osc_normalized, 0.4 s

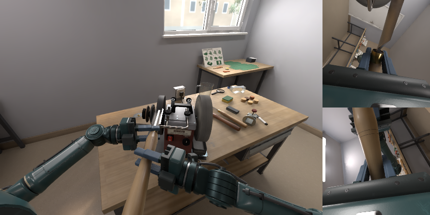R 329 149 321, 14 99 -4, -14 -2 -99, 30. L 453 141 304, 33 -94 1, 17 7 98, 27. Base. Head 16 32. Camera 115 25 638, 81 24 -54, 28 -96 0

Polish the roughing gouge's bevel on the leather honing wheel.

[0.000, 0.000, 0.000, 0.000, 0.000, 0.000, 0.97, 0.000, 0.000, 0.000, 0.000, 0.000, 0.000, 1.00, 0.000, 0.000, 0.000, 0.000, 0.000]
